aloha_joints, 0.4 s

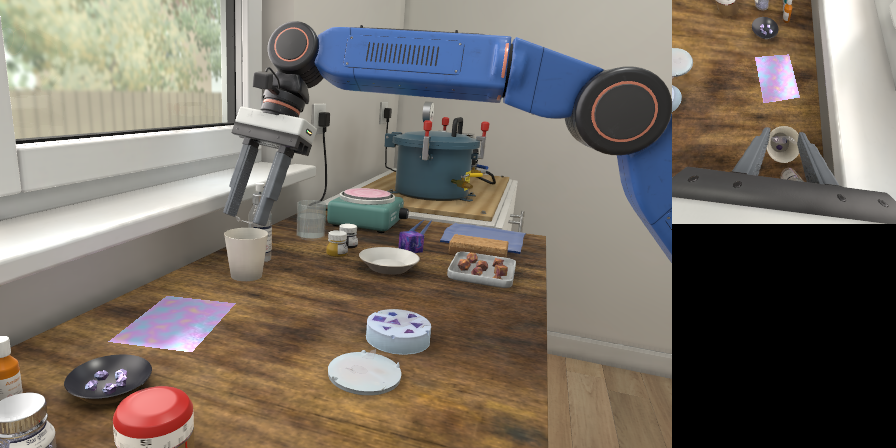R joints -52 33 54 21 81 103, 751 694 113, -16 37 -92, 80 60 10, 51. Camera -45 887 314, 88 -39 -26, -40 -92 4
[-0.901, 0.583, 0.941, 0.368, 1.419, 1.790, 0.39]

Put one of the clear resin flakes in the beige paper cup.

[-0.898, 0.587, 0.957, 0.369, 1.396, 1.778, 0.50]
